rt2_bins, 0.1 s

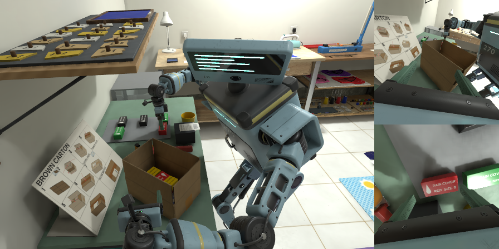R 302 -471 73, -7 4 -100, -36 -93 -1, 110. L 573 188 223, -25 -94 -24, -97 25 -1, 95. Base. Camera 631 742 802, -32 -80 -51, -92 39 -4

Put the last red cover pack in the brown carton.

0 127 124 120 128 128 128 0 128 128 128 128 128 128 35 128 128 128
